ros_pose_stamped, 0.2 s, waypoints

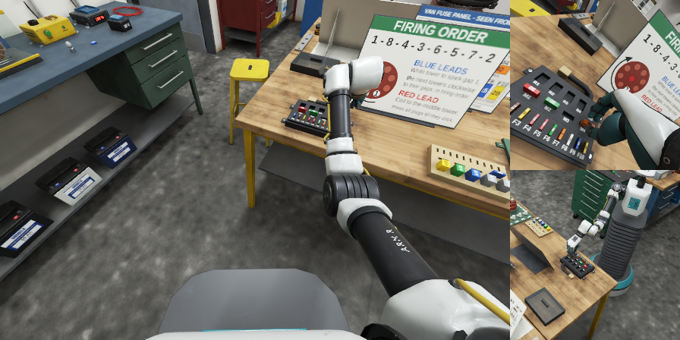R 681 -317 77, 0 0 -100, 89 -45 0, 13, tips 15 33 125, 24 60 125, 6 61 125, -10 40 66, -22 39 59. Base. Camera 103 -4 531, 59 -1 -81, -1 -100 0
pose: {position: {x: 0.6810, y: -0.3173, z: 0.0767}, orientation: {x: 0.851, y: 0.525, z: -0.001, w: 0.000}}
gripper: {position: 0.0131}
thumb: {thumb_x: 0.0153, thumb_y: 0.0327, thumb_z: 0.1245}
index: {index_x: 0.0239, index_y: 0.0605, index_z: 0.1252}
middle: {middle_x: 0.0060, middle_y: 0.0611, middle_z: 0.1255}
ring: {ring_x: -0.0097, ring_y: 0.0404, ring_z: 0.0658}
little: {little_x: -0.0216, little_y: 0.0392, little_z: 0.0594}
base: {forward: 0.0000, left: 0.0000, turn_left: 0.000}

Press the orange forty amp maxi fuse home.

pose: {position: {x: 0.6809, y: -0.3176, z: 0.0765}, orientation: {x: 0.852, y: 0.523, z: -0.003, w: 0.001}}
gripper: {position: 0.0114}
thumb: {thumb_x: 0.0153, thumb_y: 0.0351, thumb_z: 0.1245}
index: {index_x: 0.0239, index_y: 0.0585, index_z: 0.1252}
middle: {middle_x: 0.0060, middle_y: 0.0586, middle_z: 0.1255}
ring: {ring_x: -0.0097, ring_y: 0.0408, ring_z: 0.0653}
little: {little_x: -0.0215, little_y: 0.0392, little_z: 0.0595}
base: {forward: 0.0001, left: 0.0001, turn_left: 0.000}
